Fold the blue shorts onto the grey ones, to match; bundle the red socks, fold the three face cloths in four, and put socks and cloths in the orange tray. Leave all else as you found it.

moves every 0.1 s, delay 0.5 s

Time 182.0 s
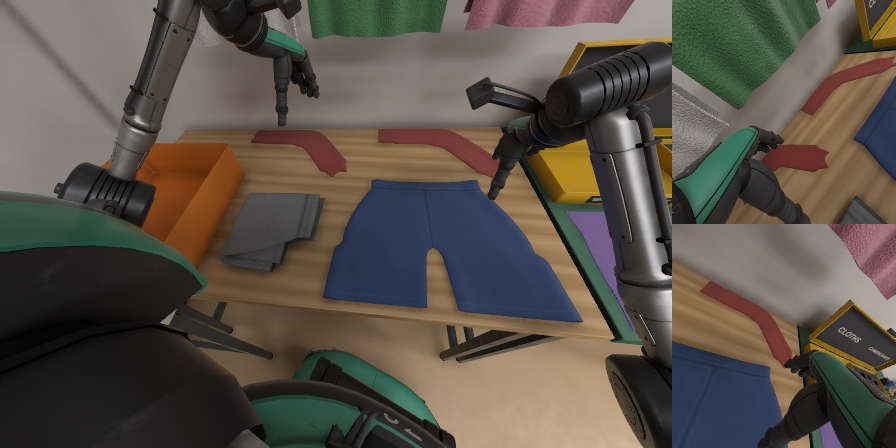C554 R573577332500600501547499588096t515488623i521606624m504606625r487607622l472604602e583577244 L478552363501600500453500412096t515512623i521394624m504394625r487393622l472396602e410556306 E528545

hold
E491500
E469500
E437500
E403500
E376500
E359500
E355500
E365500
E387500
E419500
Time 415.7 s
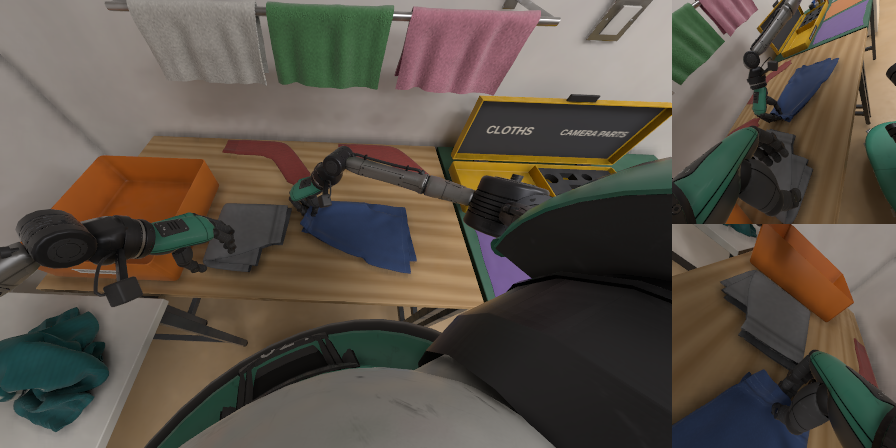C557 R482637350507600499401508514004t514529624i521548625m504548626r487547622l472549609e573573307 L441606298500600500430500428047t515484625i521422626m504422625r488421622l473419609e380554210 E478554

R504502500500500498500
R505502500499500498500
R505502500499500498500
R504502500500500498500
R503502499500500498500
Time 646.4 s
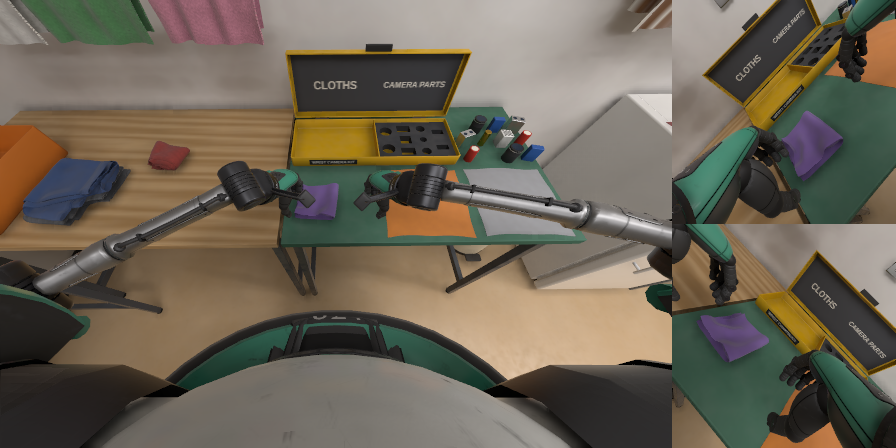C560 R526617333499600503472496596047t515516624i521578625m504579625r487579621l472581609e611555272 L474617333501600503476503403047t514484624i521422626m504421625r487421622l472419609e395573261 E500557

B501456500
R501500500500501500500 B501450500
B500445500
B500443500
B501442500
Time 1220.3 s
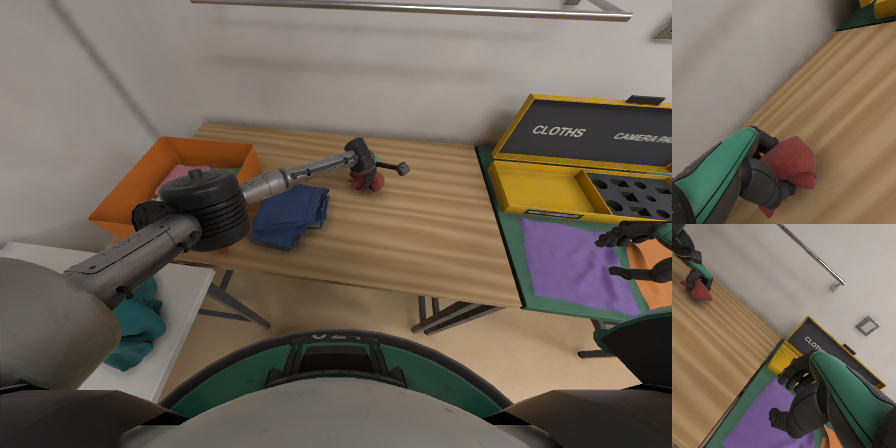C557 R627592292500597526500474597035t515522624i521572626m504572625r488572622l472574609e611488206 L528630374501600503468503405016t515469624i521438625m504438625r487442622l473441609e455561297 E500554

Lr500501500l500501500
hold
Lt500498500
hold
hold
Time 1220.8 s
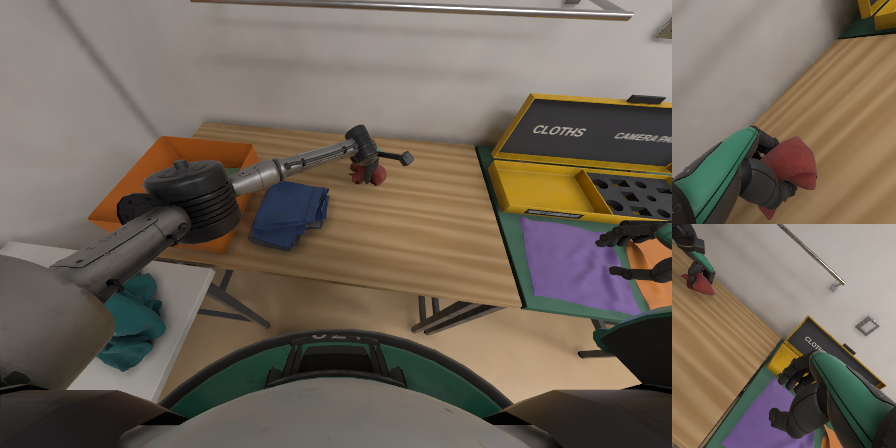C557 R627592292500597526500474597035t515522624i521572626m504572625r488572622l472574609e611488206 L528623374501600503468503405018t515471624i521437626m504438625r487443622l473442609e453559298 E500554

L499489500m500501500r500501500
L498480499500499500500t500493499i500504499m500502500
L496476499t501490497i500505498m500503499l500501500
L493477498499499500500i500506498r500501499
L492478498499499500500t501491498m500503499r500502499
L490480498499499500500
L489482497499499500500
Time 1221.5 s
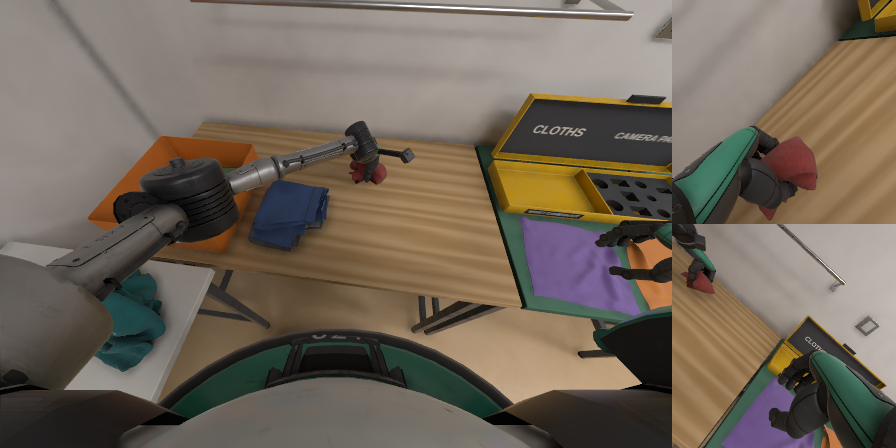C557 R627592292500597526500474597035t515522624i521572626m504572625r488572622l472574609e611488206 L528619374501600503468503405018t515472625i521438626m504439625r487444622l473442609e451558299 E500554

L488483497499498500500e485492502
L484485496499498501500e483492502
L480486495499498501500e479494500
L474486494499497500500e474496498
L468486493499497500500e470496496
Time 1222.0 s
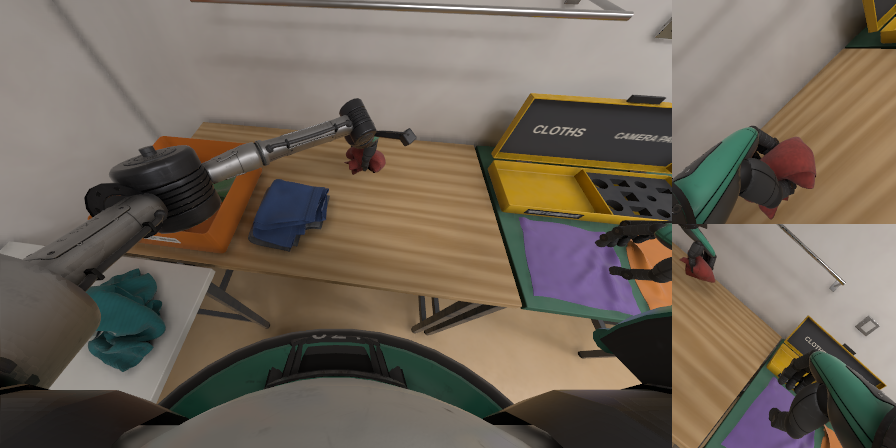C557 R627592292500597526500474597035t515522624i521572626m504572625r488572622l472574609e611488206 L523608373501600502470502405014t515469624i521439625m504440625r487445621l473443610e444555300 E500554

L462487492498497500500e466496494
L459488490498497500500e464496492
L456488490498496500500e462495489
L453489490498496501500
L453491489498496501500
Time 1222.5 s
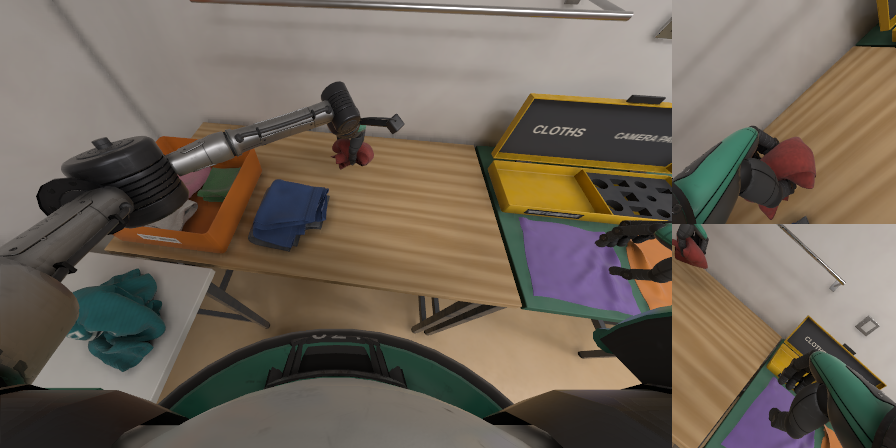C557 R627592292500597526500474597035t515522624i521572626m504572625r488572622l472574609e611488206 L511601370500600501474501403014t515469624i521439625m504440625r487445621l473443610e431552300 E500554

L453493489498497501500
L455495489498497500500
L457497490498497500500l500501500
L458499490498497500500e472492480
L459500490498497501500
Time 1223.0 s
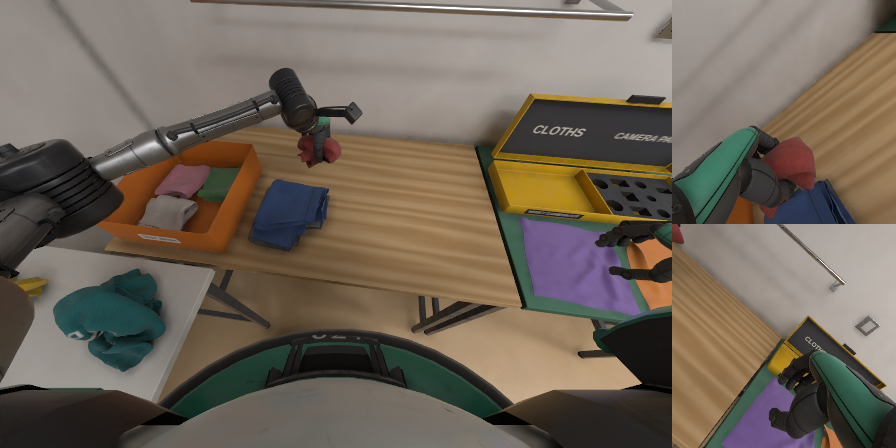C557 R627592292500597526500474597035t515522624i521572626m504572625r488572622l472574609e611488206 L488595365500600499481499402014t515469624i521439625m504440625r487445621l473443610e411550293 E500554

L459499489498497501500
L457500488498498500500
L456500488498498500500
L456500489498497500500
L457500488498497500500
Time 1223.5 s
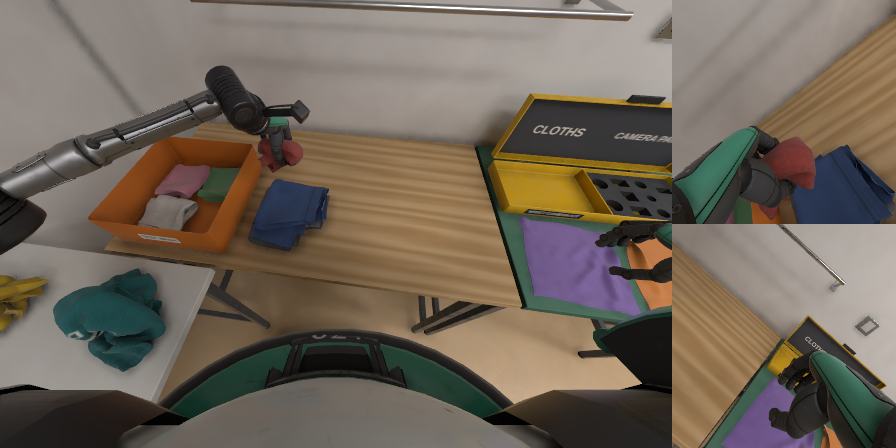C557 R627592292500597526500474597035t515522624i521572626m504572625r488572622l472574609e611488206 L465593359500600496486496401014t515469624i521439625m504440625r487445621l473443610e395547282 E500554

L458500488499497500500
L460500488499498500500
L462501489498498500500
L464500490498498501500
L467501491498498501500
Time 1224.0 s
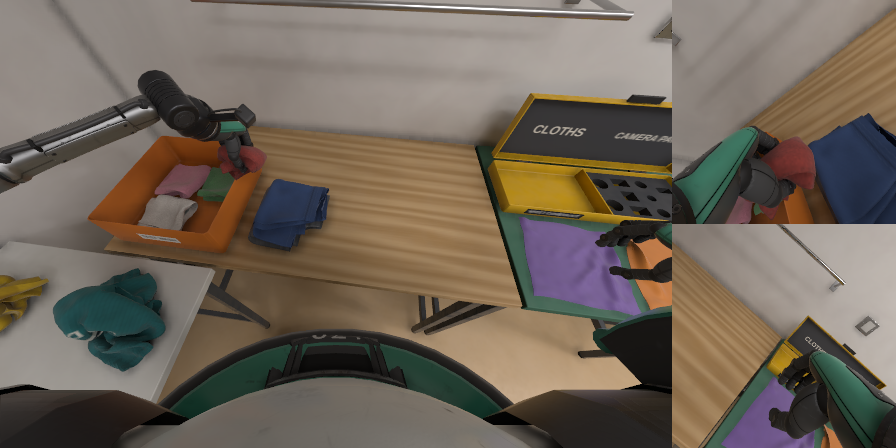C557 R627592292500597526500474597035t515522624i521572626m504572625r488572622l472574609e611488206 L442594353500600493491493401014t515469624i521439625m504441625r487445621l473444610e383543267 E500554

L473502492498499500500
L477502493498499500500
L480505494
L482509494498500500500
L485516494
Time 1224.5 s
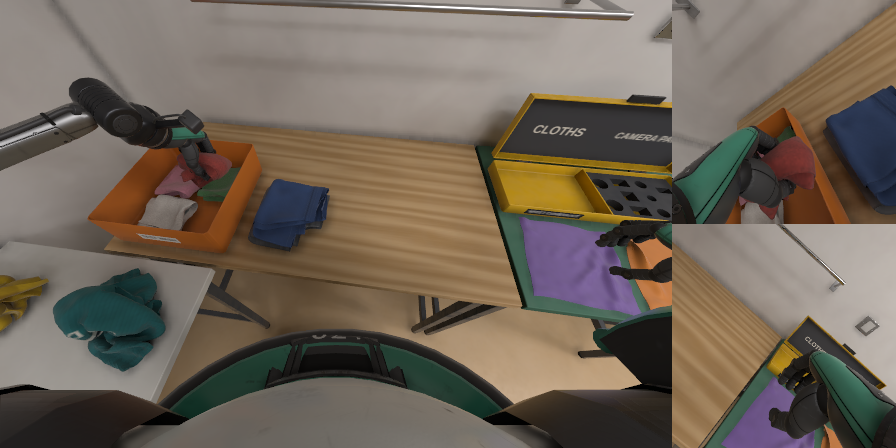C557 R627592292500597526500474597035t515522624i521572626m504572625r488572622l472574609e611488206 L422594348499600491495491401013t515468624i521439625m504441625r487445621l473444610e376538255 E500554

L487521496498500500500
L490523497
L493523497499500501500
L496523498
L499523499
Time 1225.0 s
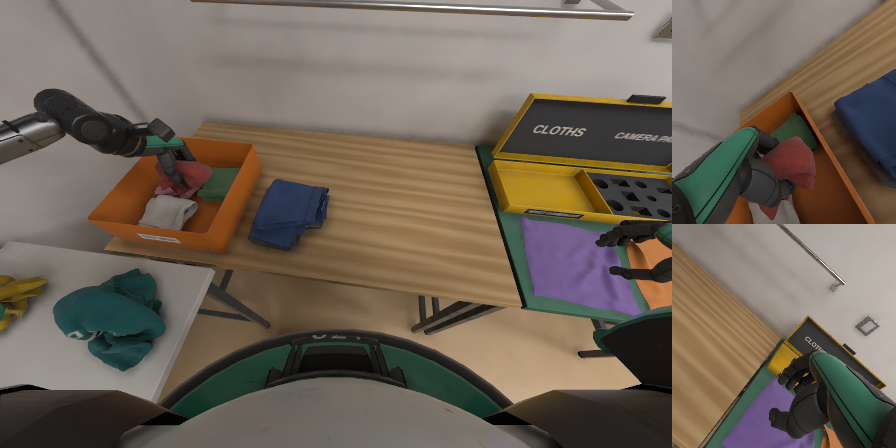C557 R627592292500597526500474597035t515522624i521572626m504572625r488572622l472574609e611488206 L412598344500599488495488401013t515468624i521439625m504441625r487445621l473444610e375536249 E500554

L500522499
L500523499e502503505
L500524500
L500522500
L501515499
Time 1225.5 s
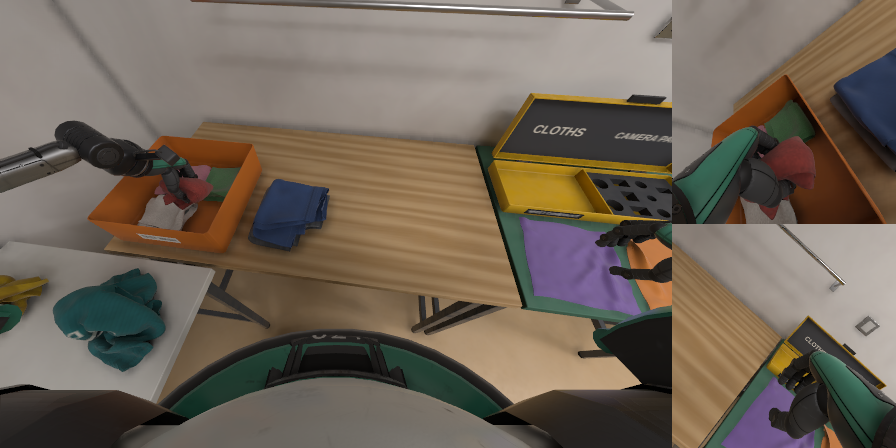C557 R627592292500597526500474597035t515522624i521572626m504572625r488572622l472574609e611488206 L408611343499599486495486401013t515468624i521439625m504441625r487445621l473444610e375539250 E500554

L500504500
hold
hold
hold
L500500500
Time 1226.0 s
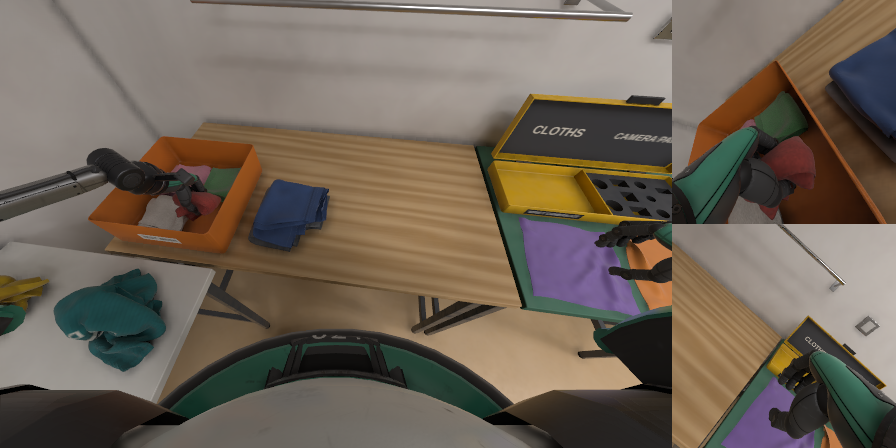C557 R627592292500597526500474597035t515522624i521572626m504572625r488572622l472574609e611488206 L409623343499599486495486401013t515468624i521439625m504441625r487445621l473444610e376542252 E500554

L500502500
L500504500
L501505499
L501506499501500500500
L501506500
L500505500
L500505500
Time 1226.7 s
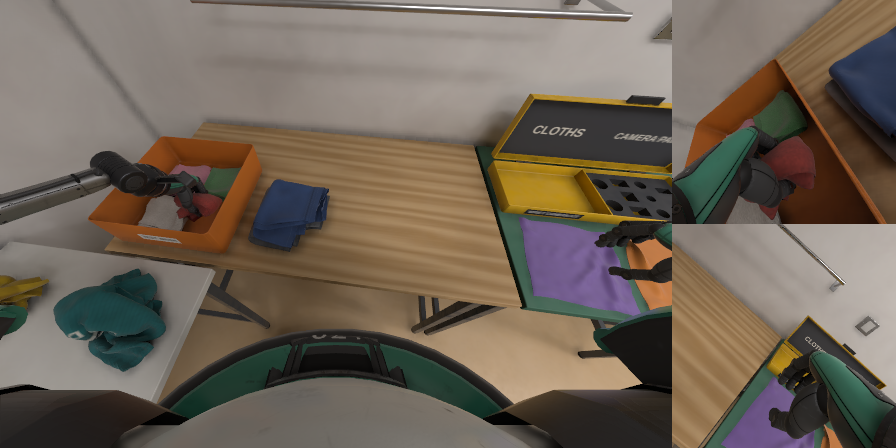C557 R627592292500597526500474597035t515522624i521572626m504572625r488572622l472574609e611488206 L409623343499599486495486401013t515468624i521439625m504441625r487445621l473444610e376542252 E500554

L500506499
L501506499501501500500
L501505500
L501505500
L500506499
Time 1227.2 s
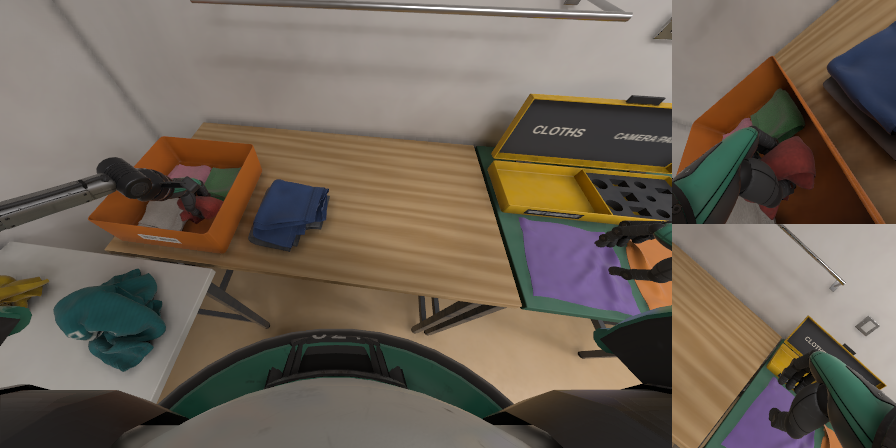C557 R627592292500597526500474597035t515522624i521572626m504572625r488572622l472574609e611488206 L409626343499599487495487401013t515468624i521439625m504441625r487445621l473444610e376543252 E500554

L500506499
L501505500501500499500
L501505500
L500505500
L500505499
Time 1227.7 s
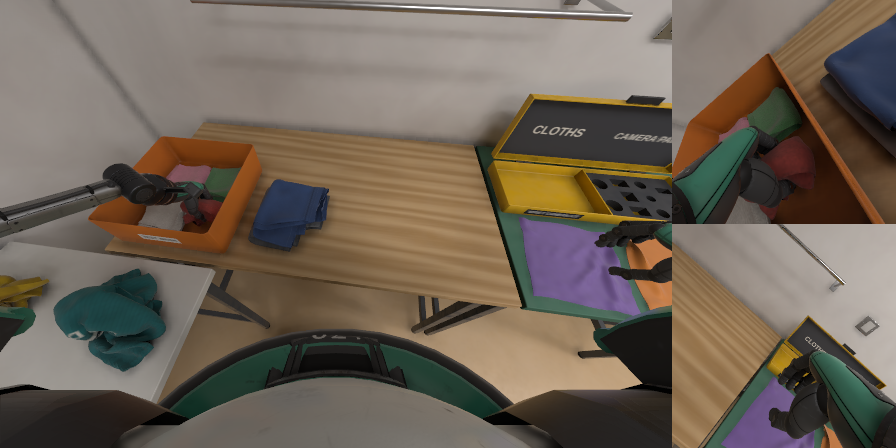C557 R627592292500597526500474597035t515522624i521572626m504572625r488572622l472574609e611488206 L409630343499599488494488401013t515468624i521439625m504441625r487445621l473444610e377544253 E500554

L500506499501500500500
L501506500
L501505500
hold
hold
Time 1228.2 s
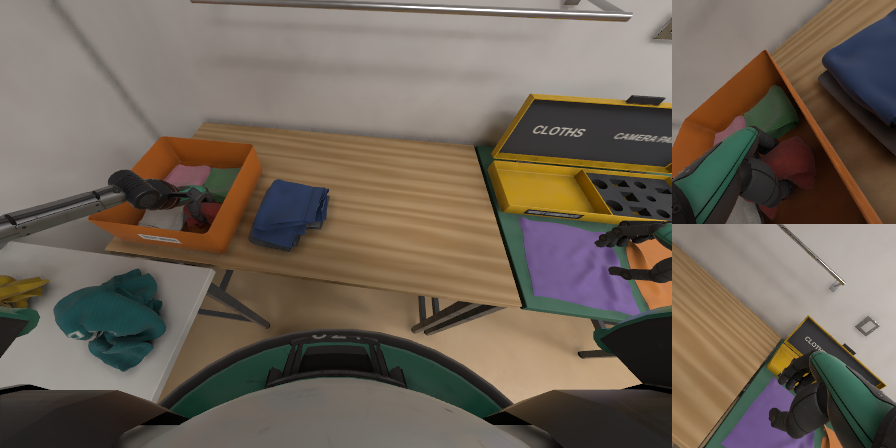C557 R627592292500597526500474597035t515522624i521572626m504572625r488572622l472574609e611488206 L410633343500599489494489401013t515468624i521439625m504441625r487445621l473444610e377545253 E500554

hold
hold
Lt501498500i500500501m500497501r500495502l499495501
Lt500516503i500482504m500481503r500482504l496480502
Lt500533502i500468502m500467502r500461502l498465498
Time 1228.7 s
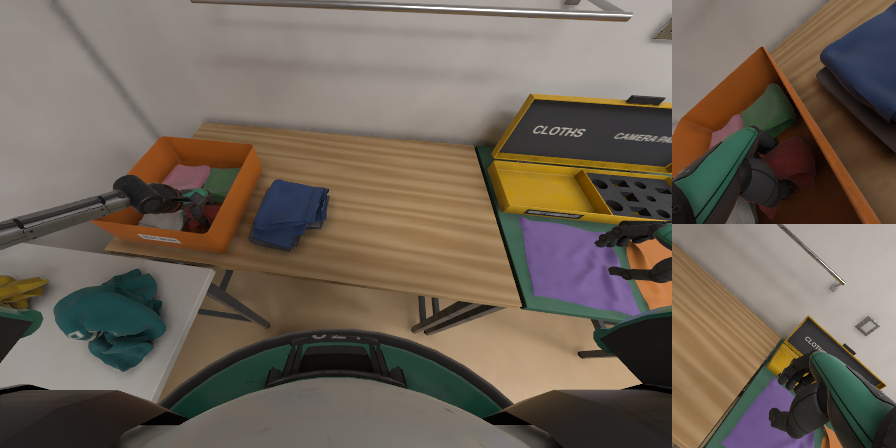C557 R627592292500597526500474597035t515522624i521572626m504572625r488572622l472574609e611488206 L410635342500599489494489401013t515468624i521439625m504441625r487445621l473444610e377546253 E500554

Lt500535499i500463498m500464499r501459499l499466495
Lt500528496i500474496l502475493
Lt500513497i500487497m500487497r501487497l502487495
Lt500505499i500497499m500495499r500496498
Lr500498499l501498499
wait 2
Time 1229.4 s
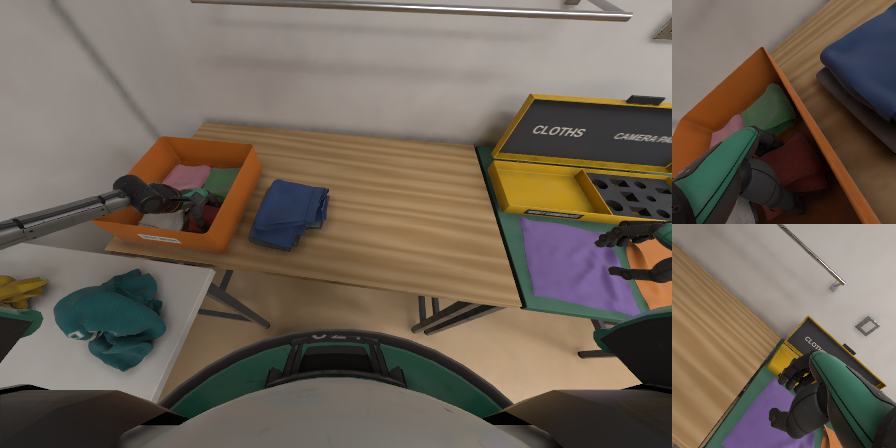C557 R627592292500597526500474597035t515522624i521572626m504572625r488572622l472574609e611488206 L410635342500599489494489401087t515504625i521401626m504403626r488402623l470405607e377546253 E500554

hold
hold
L500499500
hold
hold
hold
hold
L500499500
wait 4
L500499500
hold
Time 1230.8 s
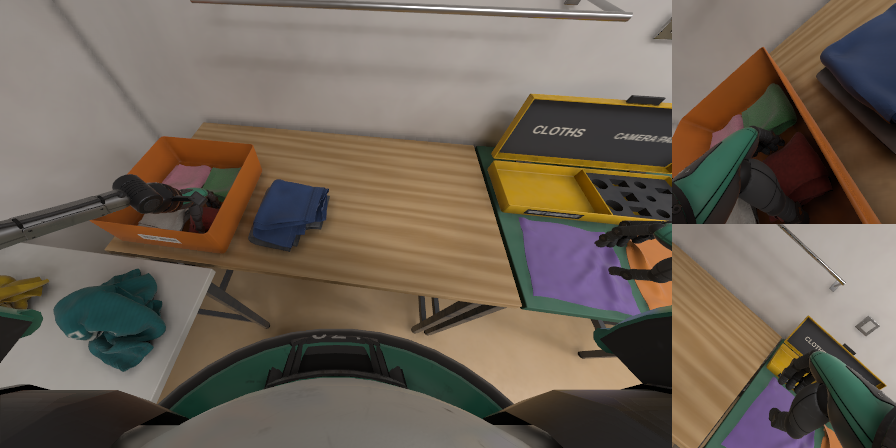C557 R627592292500597526500474597035t515522624i521572626m504572625r488572622l472574609e611488206 L410634342500599489494489401096t515509624i521398625m504398625r488397622l472399604e377546253 E500554

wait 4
L500499500
hold
hold
L500499500
hold
hold
L500498500
L500497500
L500494500
L500492500
L499490500
L500489500501500500500
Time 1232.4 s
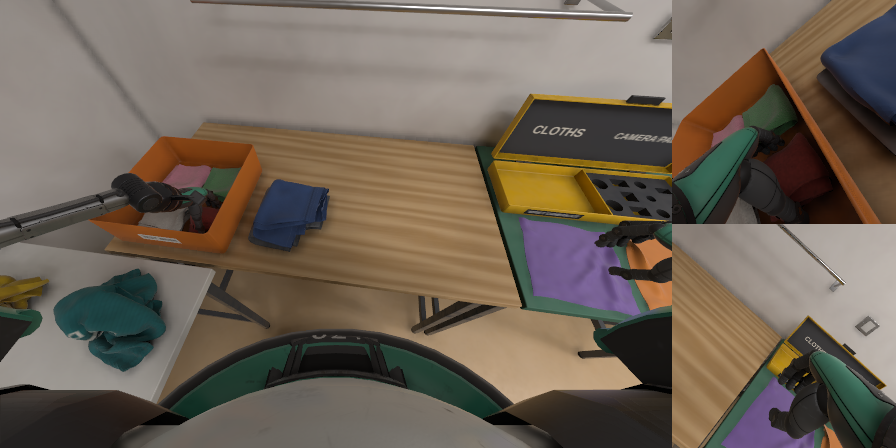C557 R627592292500597526500474597035t515522624i521572626m504572625r488572622l472574609e611488206 L410634342500599489494489401096t515509624i521398625m504398625r488397622l472399604e377545253 E500554

L500488500
L500487501
L500486501
L500486501501501500500
L500485501
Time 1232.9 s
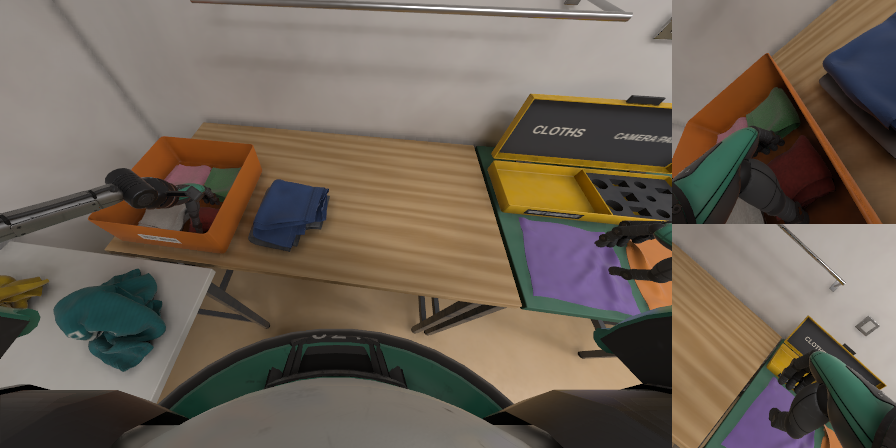C557 R627592292500597526500474597035t515522624i521572626m504572625r488572622l472574609e611488206 L410629343500600490494490401096t515509624i521398625m504398625r488397622l472399604e376544252 E500554

L501485500501500500500
L501484500
L500483501501500500500
L500481502502500500500
L500480501502500499500
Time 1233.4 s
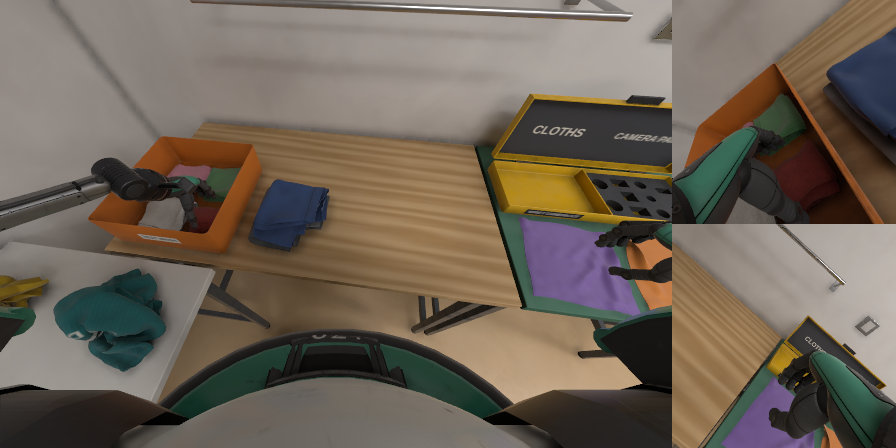C557 R627592292500597526500474597035t515522624i521572626m504572625r488572622l472574609e611488206 L410622343500600491493491401096t515509624i521398625m504398625r488397622l472399604e376541250 E500554

L500479501502500499500
L500478501502500500500
L500483501
L501492500501500500500
hold
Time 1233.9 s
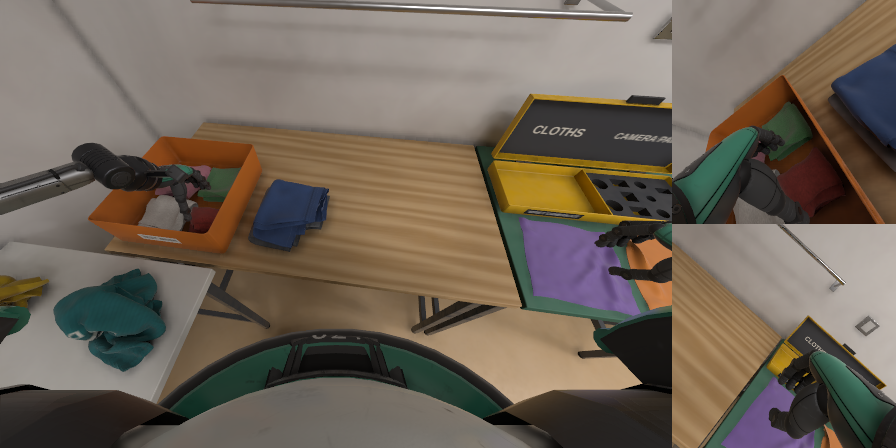C557 R627592292500597526500474597035t515522624i521572626m504572625r488572622l472574609e611488206 L410613343500600494493494400096t515509624i521398625m504398625r488397622l472399604e374538247 E500554

hold
Ri500501500m500501500r500501500
R501499499t500494500i500506500m500506500r500506500l500506500 L499496500t500503499i500496499m500496500r500496500l500497498
R502499498t500488500i500512500m500512500r500512500l500510500 L499492500501500500500
R503498496t500483500i500516500m500516500r500514500l500515500 L499489499t500503499
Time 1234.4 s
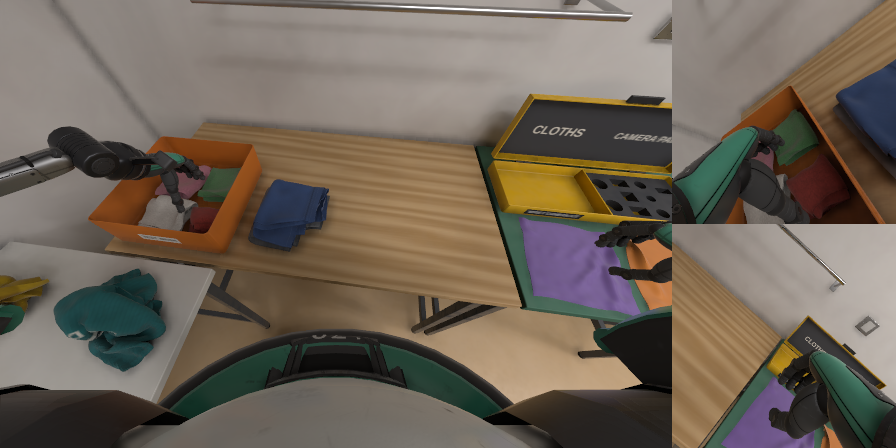C557 R627592292500597526500474597035t515522624i521572626m504572625r488572622l472574609e611488206 L410606344500600497493497400096t515509624i521398625m504398625r488397622l472399604e374536246 E500554

R504498495500501500500t500482500i500518500m500518500r500517500l500515498 L498489498501500500500
R505498494t500482500i500518499m500518500r500517499l500514496 L496488498502500500500
R505498494t500482499i500514499m500518500r500516499l500511495 L495487497502501500500
R505498493i500509499l500508496 L494485496502501500500
R505497492500501500500i500506499r500507500l499507496 L493485496
R506497491r500505500 L492484495502500499500
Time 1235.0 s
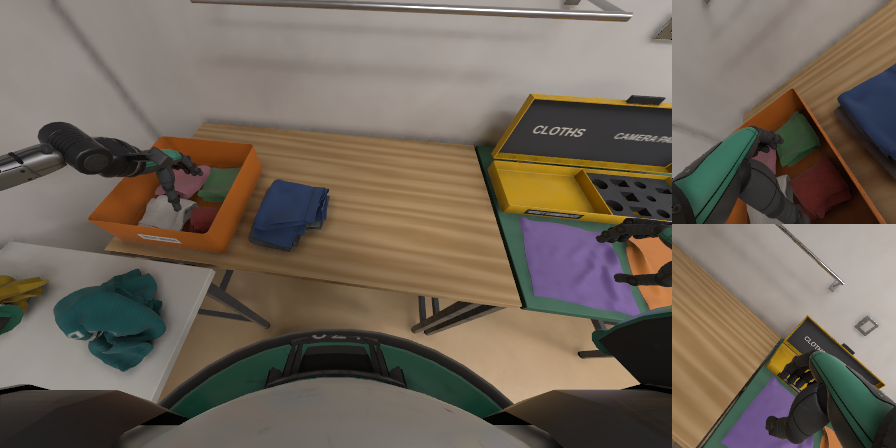C557 R628591291500597526501474597067t515506624i521588626m504588625r488587622l472591609e610487206 L409602344500600498493498400096t515512623i521394624m504394625r488393622l473399604e373534244 E500554

R507496490500501500500m500501500 L491484494502501499500
R507496488i500501500 L489484493502501500500
R507496488500501500500 L488484492502500500500
R508496487 L487484491503500500500
R508496486500501500500 L486484489503501500500
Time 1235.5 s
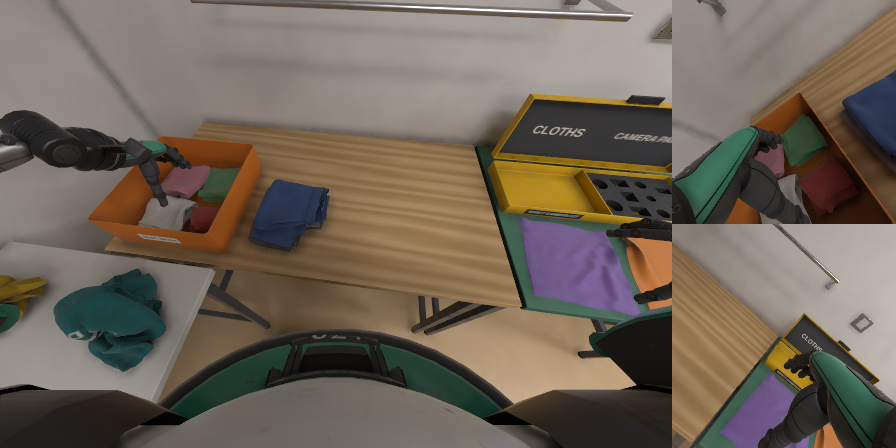C557 R631590287500597526502474597096t515488623i521605624m504606625r488605621l473600604e608484206 L406595342500600502492502400096t515512623i521394624m504394625r488393622l473399604e372530239 E500554

R508496485 L482485486502501500500e501492477
R509496485500501500500 L480485483502501499500e503491476
R509496484 L478485482502501499500
R508496483500501500500 L477487480502501500500
R508495483 L476487480
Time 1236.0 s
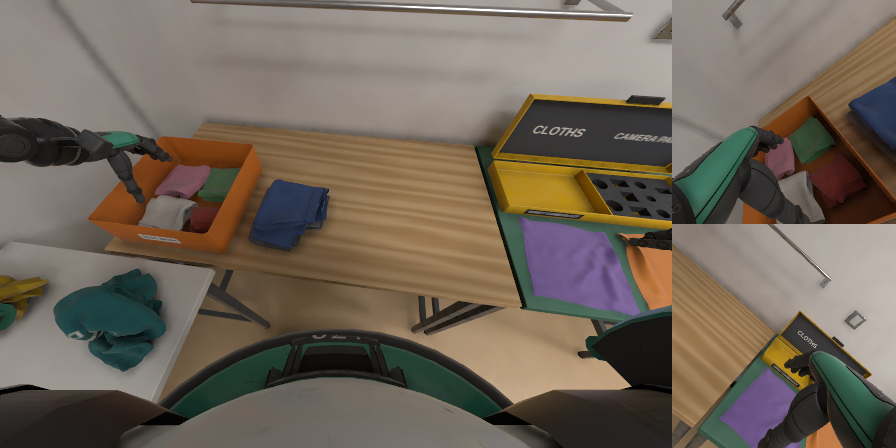C557 R635588280501597526504474596096t515488623i521605624m504606625r488607621l472601604e606481207 L400586337500600507491507401096t515512623i521394624m504394625r488393622l473399604e372524230 E500554

R508496483e498490515 L476489480501500499500
R508496484499501500500e500486532 L477489481502500499500
R508496486e500487535 L478490482502501500500
R507497488500501500500e500493526 L480492484
R506497489e500497518 L483494486
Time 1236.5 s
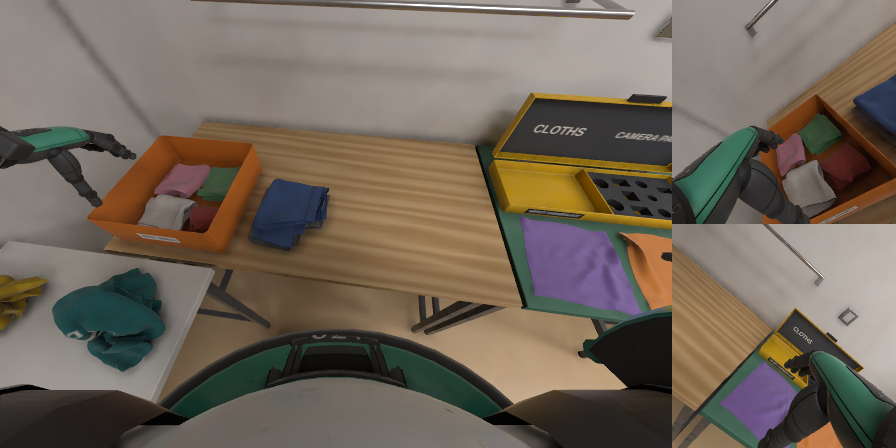C557 R640585271501596526505474596096t515488623i521605624m504606625r488607621l472601604e602478207 L388578328501599510489510401096t515512623i521394624m504394625r488393622l473399604e375518216 E500554

R503498493e500498510 L490496491500500500500
L496498496
hold
hold
hold
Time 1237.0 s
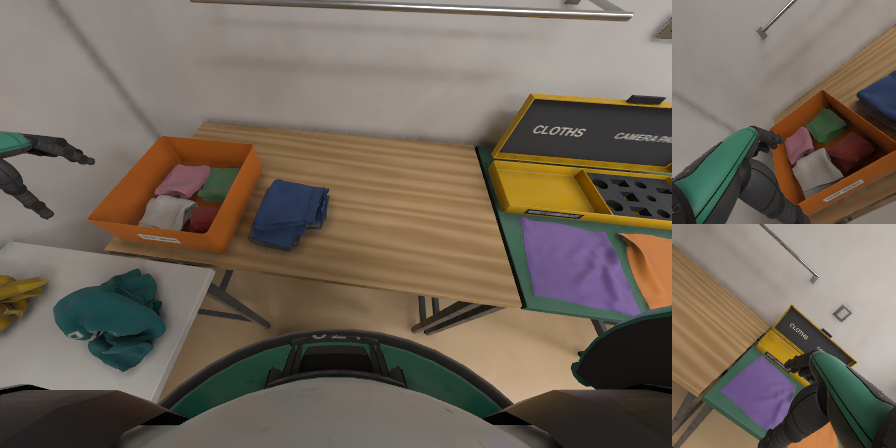C557 R643584264502597526506474596096t515488623i521605624m504606625r488607621l472601604e602473221 L377574319502599513488513402096t515512623i521394624m504394625r488393622l473399604e378516206 E500554

hold
hold
hold
hold
hold
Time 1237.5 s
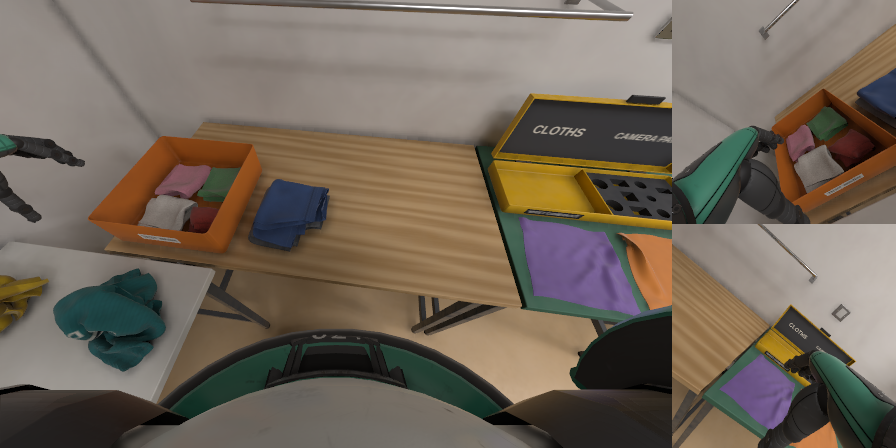C557 R643584263502597526506474596096t515488623i521605624m504606625r488607621l472601604e602473222 L376574318501599513489513402096t515512623i521394624m504394625r488393622l473399604e378516205 E500554

hold
hold
hold
hold
hold
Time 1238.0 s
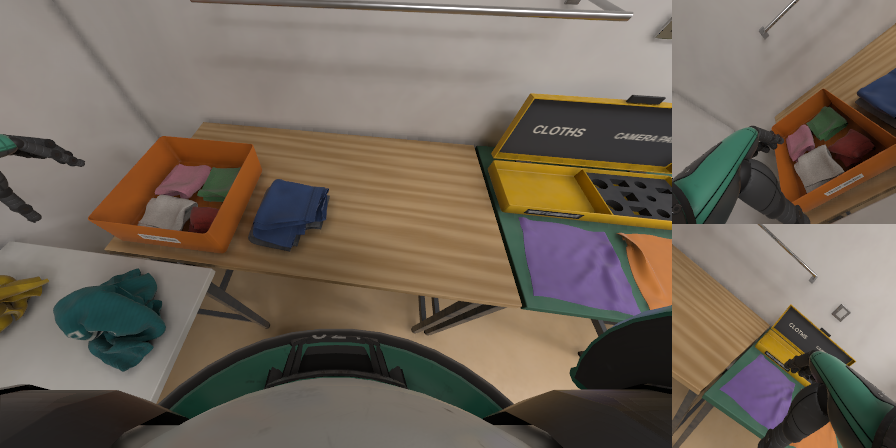C557 R643584263502597526506474596096t515488623i521605624m504606625r488607621l472601604e602473222 L376574318501599513489513402096t515512623i521394624m504394625r488393622l473399604e378516205 E500554

hold
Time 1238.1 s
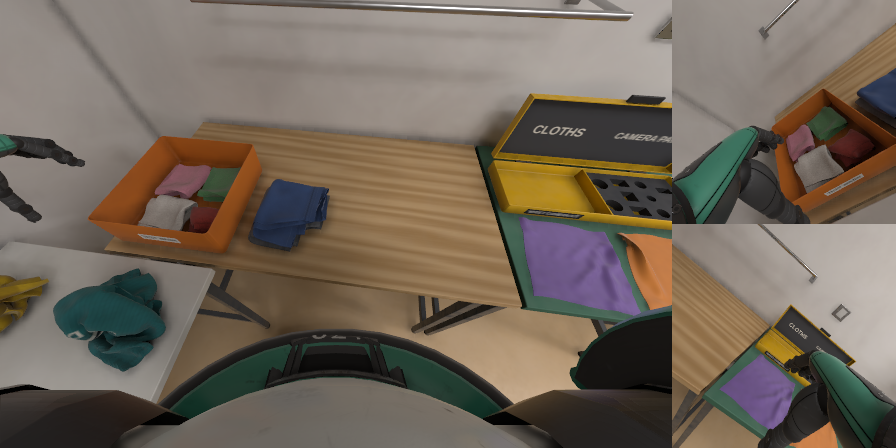C557 R643584263502597526506474596096t515488623i521605624m504606625r488607621l472601604e602473222 L376574318501599513489513402096t515512623i521394624m504394625r488393622l473399604e378516205 E500554

hold
hold
hold
hold
hold
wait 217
done
